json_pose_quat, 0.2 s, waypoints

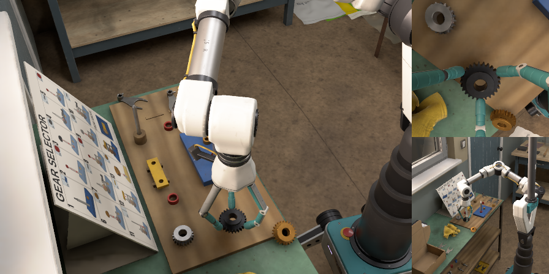R 524 120 64, 1 0 -100, -95 -32 0, 51, tips 0 -32 199, 27 16 199, -27 16 199. Base. Camera 675 654 911, -13 -67 -73, -97 23 -4
{"arm": {"position": [0.524, 0.120, 0.064], "rotation": [0.001, -0.812, 0.583, -0.003], "gripper": 0.051, "thumb": [0.000, -0.032, 0.199], "index": [0.027, 0.016, 0.199], "middle": [-0.027, 0.016, 0.199]}, "base": [0.000, 0.000, 0.000]}

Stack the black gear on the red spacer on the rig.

{"arm": {"position": [0.519, 0.082, 0.114], "rotation": [0.000, -0.812, 0.583, -0.002], "gripper": 0.036, "thumb": [0.000, -0.019, 0.196], "index": [0.009, 0.005, 0.194], "middle": [-0.009, 0.006, 0.194]}}
